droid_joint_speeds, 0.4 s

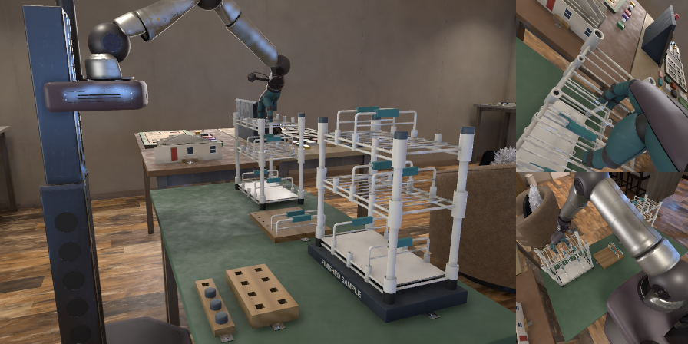R joints -9 63 1 66 -135 -54 70, 622 213 314, 1 -1 -100, -3 100 -1, 70, tips 14 3 124, 24 89 126, 6 89 125, -10 44 56, -21 39 53. Torso joints 887. Base. Camera 83 -1282 481, 31 92 -23, 95 -32 -1

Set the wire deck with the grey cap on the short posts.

[0.01, -0.08, 0.02, 0.02, -0.05, -0.03, 0.06, 0.27, 0.000, 0.000, 0.000, 0.000, 0.000, 0.000, 0.000, 0.000, 0.000, 0.000, 0.000, 0.000, 0.000, 0.000, 0.000, 0.000, 0.000, 0.000, 0.000]
